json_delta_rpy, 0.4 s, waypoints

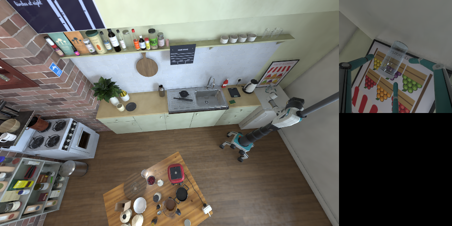R 194 -910 96, 27 -91 -31, 96 29 0, 108, tips 0 -78 199, 45 26 199, -44 26 200. Base. Camera 613 1291 1698, 35 -36 -87, -76 -65 -4

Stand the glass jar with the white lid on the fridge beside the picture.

{"arm": {"position": {"x": -24.0, "y": 78.8, "z": 45.9}, "rotation": {"roll": 0.0, "pitch": -0.1, "yaw": 0.0}, "index": {"index_x": -0.6, "index_y": 0.4, "index_z": 0.0}, "middle": {"middle_x": 0.1, "middle_y": 0.0, "middle_z": 0.0}}, "base": {"forward": 0.0, "left": -0.1, "turn_left": 0.0}}
